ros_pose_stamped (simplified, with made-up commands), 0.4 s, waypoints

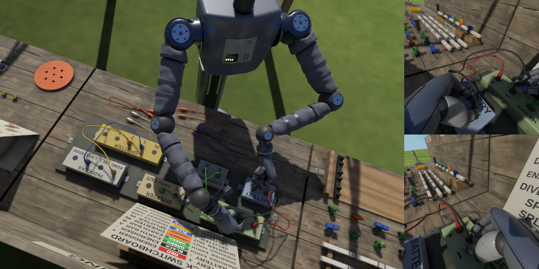R 704 -74 88, -7 67 -74, 98 17 7, 1, tips 16 36 124, 16 59 125, 6 45 62, -10 43 56, -22 42 51. L 586 23 87, 44 -56 -70, -77 -64 3, 2, tips 15 -35 125, 16 -60 126, 7 -45 63, -10 -43 56, -22 -42 51. Base. Camera 765 -330 1081, -41 16 -90, 19 98 9
right_pose: {position: {x: 0.7042, y: -0.0742, z: 0.0883}, orientation: {x: -0.591, y: -0.722, z: -0.254, w: 0.254}}
right_gripper: {position: 0.0012}
right_thumb: {thumb_x: 0.0163, thumb_y: 0.0359, thumb_z: 0.1240}
right_index: {index_x: 0.0160, index_y: 0.0594, index_z: 0.1254}
right_middle: {middle_x: 0.0064, middle_y: 0.0449, middle_z: 0.0624}
right_ring: {ring_x: -0.0103, ring_y: 0.0426, ring_z: 0.0555}
right_little: {little_x: -0.0220, little_y: 0.0423, little_z: 0.0509}
left_pose: {position: {x: 0.5855, y: 0.0235, z: 0.0872}, orientation: {x: 0.838, y: -0.384, z: 0.345, w: 0.177}}
left_gripper: {position: 0.0022}
left_thumb: {thumb_x: 0.0154, thumb_y: -0.0351, thumb_z: 0.1246}
left_index: {index_x: 0.0156, index_y: -0.0597, index_z: 0.1260}
left_middle: {middle_x: 0.0065, middle_y: -0.0448, middle_z: 0.0626}
left_ring: {ring_x: -0.0103, ring_y: -0.0428, ring_z: 0.0561}
left_little: {little_x: -0.0219, little_y: -0.0418, little_z: 0.0508}
base: {forward: 0.0000, left: 0.0000, turn_left: 0.000}

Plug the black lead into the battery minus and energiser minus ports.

right_pose: {position: {x: 0.7042, y: -0.0742, z: 0.0783}, orientation: {x: -0.592, y: -0.722, z: -0.253, w: 0.254}}
right_gripper: {position: 0.0002}
right_thumb: {thumb_x: 0.0186, thumb_y: 0.0576, thumb_z: 0.1151}
right_index: {index_x: 0.0192, index_y: 0.0373, index_z: 0.1163}
right_middle: {middle_x: 0.0063, middle_y: 0.0449, middle_z: 0.0623}
right_ring: {ring_x: -0.0106, ring_y: 0.0421, ring_z: 0.0561}
right_little: {little_x: -0.0213, little_y: 0.0414, little_z: 0.0515}
left_pose: {position: {x: 0.5855, y: 0.0235, z: 0.0792}, orientation: {x: 0.839, y: -0.384, z: 0.343, w: 0.177}}
left_gripper: {position: 0.0000}
left_thumb: {thumb_x: 0.0171, thumb_y: -0.0540, thumb_z: 0.1174}
left_index: {index_x: 0.0186, index_y: -0.0415, index_z: 0.1195}
left_middle: {middle_x: 0.0065, middle_y: -0.0449, middle_z: 0.0627}
left_ring: {ring_x: -0.0104, ring_y: -0.0431, ring_z: 0.0559}
left_little: {little_x: -0.0212, little_y: -0.0409, little_z: 0.0515}
base: {forward: 0.0000, left: 0.0000, turn_left: -0.001}
